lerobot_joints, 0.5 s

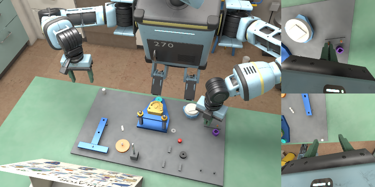R joints 122 68 -80 117 -78 105 41, 412 -342 1085, 0 0 -100, 16 -99 0, 67. L joints 131 44 -116 119 -84 72 50, 425 193 944, 0 -1 -100, 35 94 -1, 4. Torso joints 441. Base. Camera 1042 96 1843, -61 -18 -77, -23 97 -5
{"right_j1.pos": 122.0, "right_j2.pos": 68.3, "right_j3.pos": -79.6, "right_j4.pos": 116.7, "right_j5.pos": -78.1, "right_j6.pos": 105.2, "right_j7.pos": 40.8, "right_grip.pos": 61, "left_j1.pos": 131.0, "left_j2.pos": 43.5, "left_j3.pos": -116.5, "left_j4.pos": 118.7, "left_j5.pos": -84.2, "left_j6.pos": 71.7, "left_j7.pos": 50.5, "left_grip.pos": 3, "t1.pos": 440.8, "forward.pos": 0.0, "left.pos": 0.0, "turn_left.pos": 0.0}

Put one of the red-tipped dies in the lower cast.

{"right_j1.pos": 121.8, "right_j2.pos": 68.4, "right_j3.pos": -79.8, "right_j4.pos": 116.7, "right_j5.pos": -78.3, "right_j6.pos": 105.0, "right_j7.pos": 40.7, "right_grip.pos": 61, "left_j1.pos": 132.9, "left_j2.pos": 30.8, "left_j3.pos": -110.4, "left_j4.pos": 115.2, "left_j5.pos": -77.5, "left_j6.pos": 74.1, "left_j7.pos": 58.9, "left_grip.pos": 5, "t1.pos": 441.8, "forward.pos": 0.1, "left.pos": 0.0, "turn_left.pos": 0.0}
